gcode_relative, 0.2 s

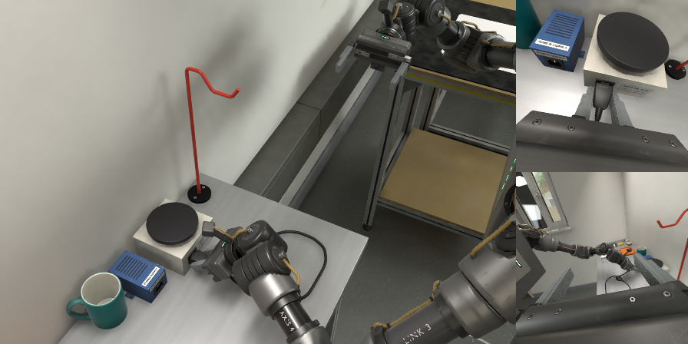R 454 -93 1205, 2 100 -7, 100 -2 2, 110. L 652 285 885, 72 0 -69, 0 -100 0, 29. Camera 207 878 1894, 32 -63 -71, -89 -46 0

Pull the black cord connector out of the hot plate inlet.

T1 G91 G1 X0.2 Y-0.6 Z0.0
T2 G91 G1 X-5.9 Y-1.0 Z1.6 A0.0 B0.4 C0.5 S0.0
